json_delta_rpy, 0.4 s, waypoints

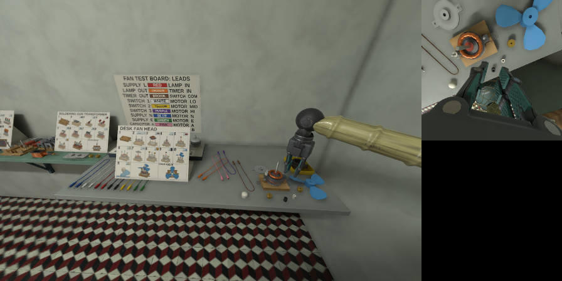R 643 -359 158, 1 0 -100, -71 -70 0, 26. Base. Camera 142 0 558, 89 1 -46, 1 -100 0

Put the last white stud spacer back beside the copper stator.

{"arm": {"position": {"x": -30.9, "y": -37.1, "z": -74.5}, "rotation": {"roll": 0.0, "pitch": 0.2, "yaw": 28.3}}, "base": {"forward": -0.1, "left": 0.0, "turn_left": 0.0}}
